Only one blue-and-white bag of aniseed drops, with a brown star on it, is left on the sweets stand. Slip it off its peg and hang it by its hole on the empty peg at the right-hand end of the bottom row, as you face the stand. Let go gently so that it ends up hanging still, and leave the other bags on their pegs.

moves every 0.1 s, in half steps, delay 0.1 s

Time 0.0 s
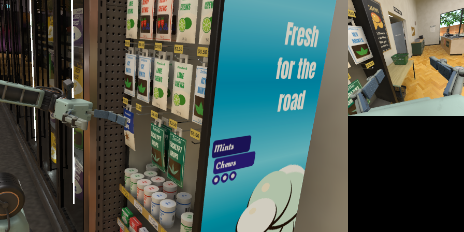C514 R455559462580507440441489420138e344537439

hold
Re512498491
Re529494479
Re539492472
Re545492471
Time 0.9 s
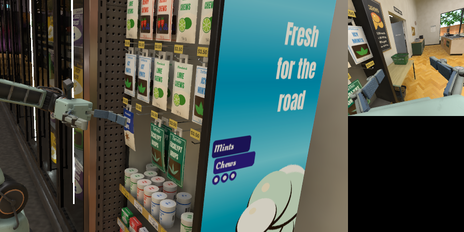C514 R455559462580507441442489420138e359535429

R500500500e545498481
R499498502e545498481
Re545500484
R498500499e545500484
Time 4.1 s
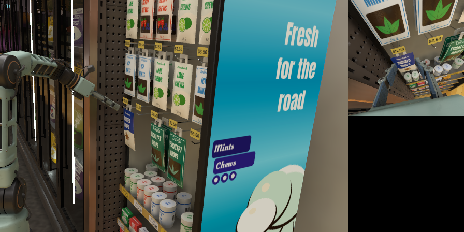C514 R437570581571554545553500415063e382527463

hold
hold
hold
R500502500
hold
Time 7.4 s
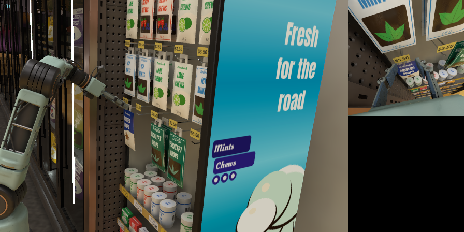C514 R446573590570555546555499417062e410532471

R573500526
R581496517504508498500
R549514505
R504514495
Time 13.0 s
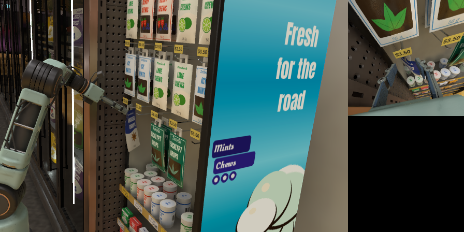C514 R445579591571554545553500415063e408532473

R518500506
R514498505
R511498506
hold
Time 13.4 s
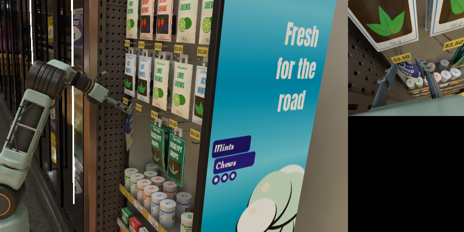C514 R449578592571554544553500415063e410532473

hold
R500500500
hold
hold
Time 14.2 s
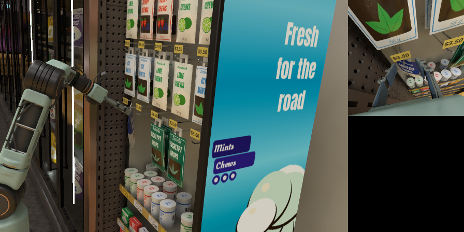C514 R448579591570555545554501416061e410532472

R494502495
hold
hold
R504500501
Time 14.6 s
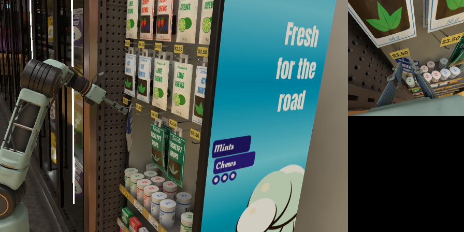C514 R447579590571554545554500416025e408531471

R508500503
R511500506
R509500507
R511500509
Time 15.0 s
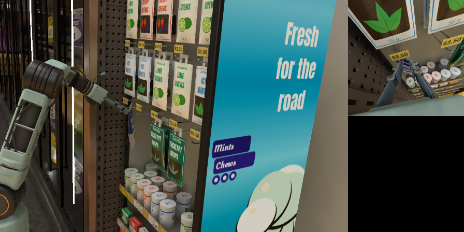C514 R449579591571555545554500416025e409532472

R512498507
R511498506
R509500505
R506500505
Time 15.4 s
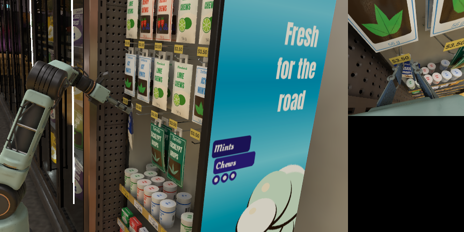C514 R451579592571554545554500416025e411533473

R506500505
hold
R502500501
hold
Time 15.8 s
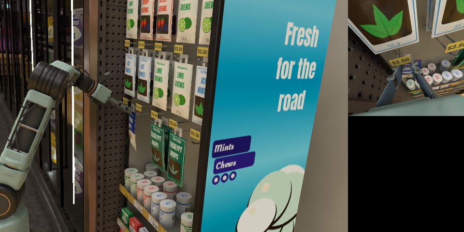C514 R452579593571555545554500416025e412533474

hold
hold
hold
R497500498500500500538
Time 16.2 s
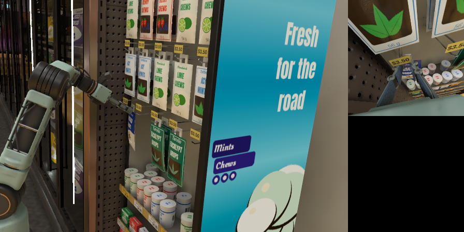C514 R452579593571554545554500416025e412533474

R492498497
R490498497
R488496499
R494492501
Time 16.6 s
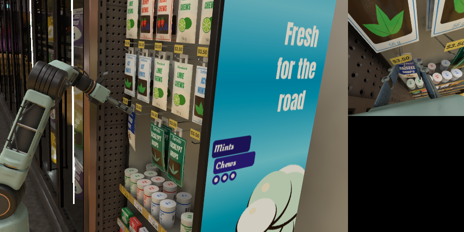C514 R450579592571554545554500416055e411533473

R500486503
R508480503
R512478507
R522484514
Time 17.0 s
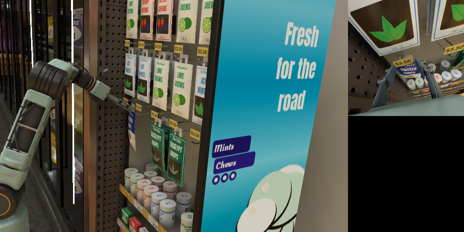C514 R451575593571555545554500416063e411533474

R532492520
R537498521
R534500521e536520523
R528502519e551528522
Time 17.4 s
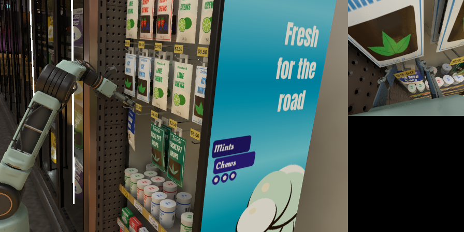C514 R457574597571555545554500416063e415535477

R523506513e554532519
R514514505e535522510
R500520500e513508503
R489514494
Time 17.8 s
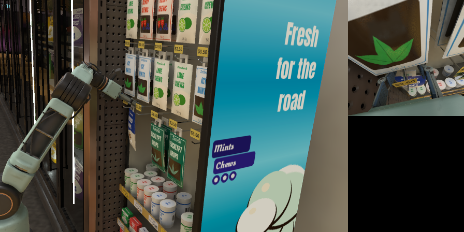C514 R461577599571555545554500416063e426541481

R485506491
R483502487
R480500487
R480500490
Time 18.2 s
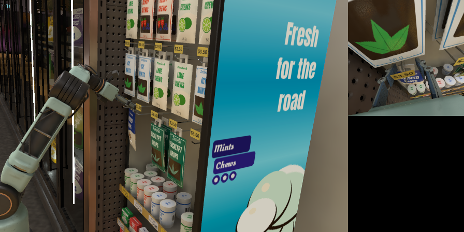C514 R458578597571554545554500416063e424540479

R481500488
R481500488
R481500488
R483502489
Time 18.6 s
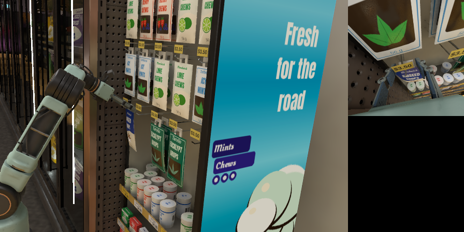C514 R453577594571554545554500416063e421538476

R485500491
R485500491
R486498492
R489490494
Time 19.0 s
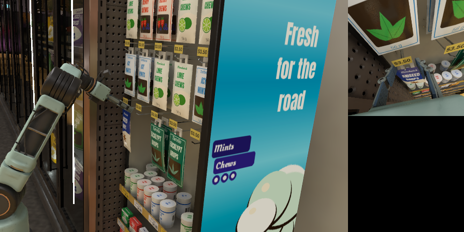C514 R450577593571554545554500416063e420537475

R491482495
R488488493
R483496489
R486500492
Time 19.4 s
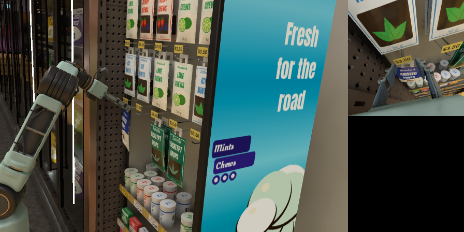C514 R447575591571554545554500416063e418535473

hold
R500500500
hold
hold
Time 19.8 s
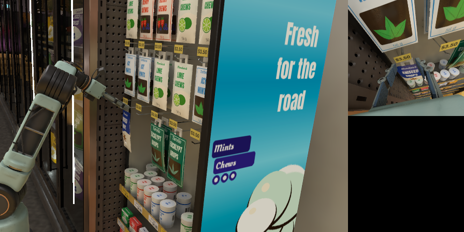C514 R446575590571554545554500416063e417535473

R506508499
R510514500500500500492e512506501
R513510503
R511504506
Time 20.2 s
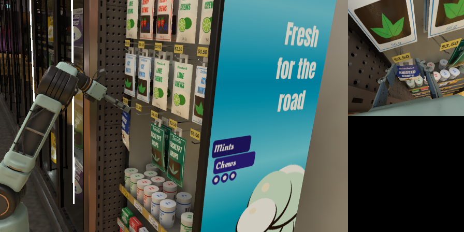C514 R447576590571554545554500416058e418536473

R505502504
hold
R500500500
R500500500500500500487
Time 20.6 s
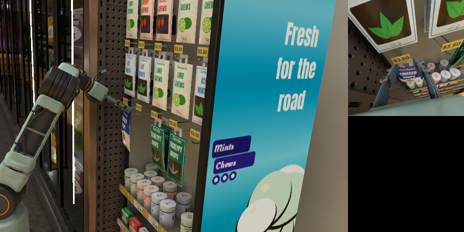C514 R449577591571554545554500416055e419536474

hold
hold
hold
R500500500500500500490
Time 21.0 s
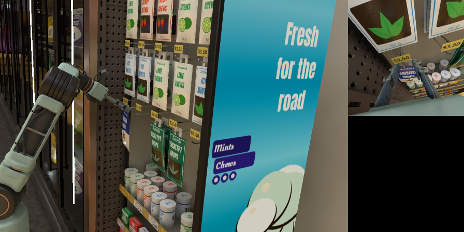C514 R449577591571554545554500416042e419536474

hold
hold
hold
R502500501500500500495
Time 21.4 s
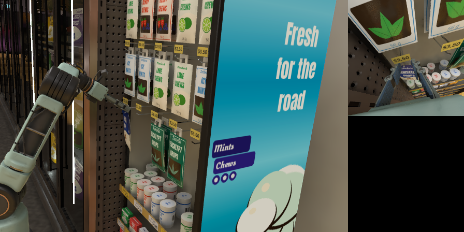C514 R449577591571554545554500416032e419536474

hold
hold
hold
hold
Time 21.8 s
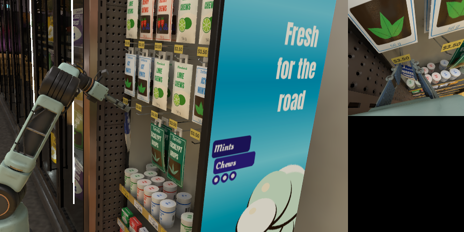C514 R449577591571554545554500416031e419536474

hold
R499500502500500500532
R498500503
R496498505
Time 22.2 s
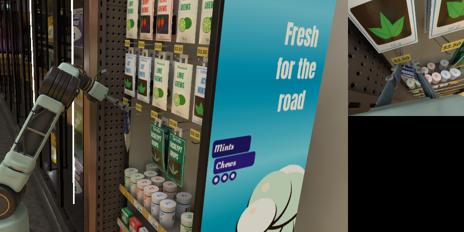C514 R449577591571554545554500416033e419536474

R498496506
R504492505
R509488507
R520490513
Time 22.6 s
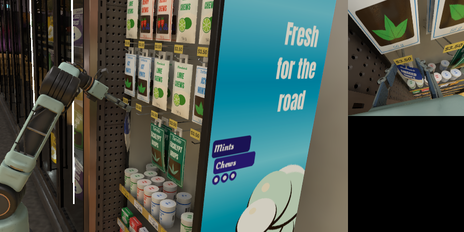C514 R449575593571554545554500416063e419537475

R531494519
R537500524
R534502521
R520510513
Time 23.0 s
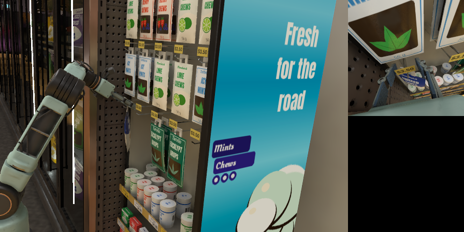C514 R455575597571555545554500416063e422538478

R503518502
R491512493
R484504488500498500500
R480500487500494500500
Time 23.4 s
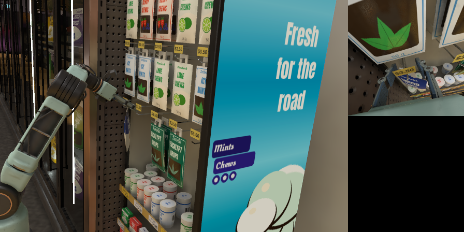C514 R455577597570554546554500416063e422539478

R481502488500494500500
R481502488500494500500
R480500490
R481500488498496499500
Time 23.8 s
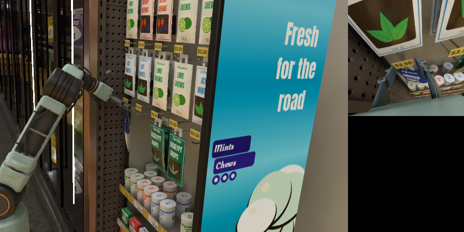C514 R452577594569554549558500418063e421537474

R485498491
R489490491499500502500
R492484494500504503500
R488488493500508500500e493498509
